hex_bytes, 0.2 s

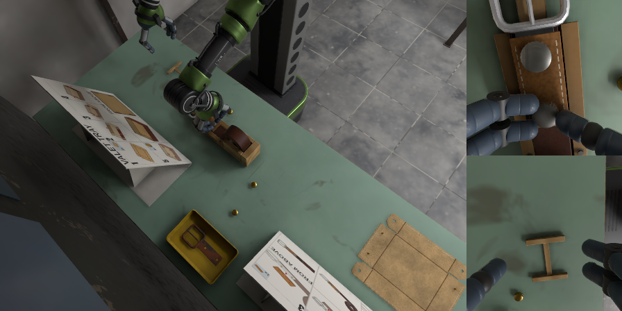R -296 775 754, 1 100 2, 69 -2 73, 69, tips 0 -43 145, 12 42 146, -12 42 146. L -121 870 474, -3 100 -1, 83 3 56, 13, tips 0 18 128, 12 -13 131, -12 -12 130. Base. Camera 903, -6 92 38, 100 6 0

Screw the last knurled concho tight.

80080080080080080073480080080080080080080080080080B7F97FE802828D3FFFF800800800800800800800800800800800800
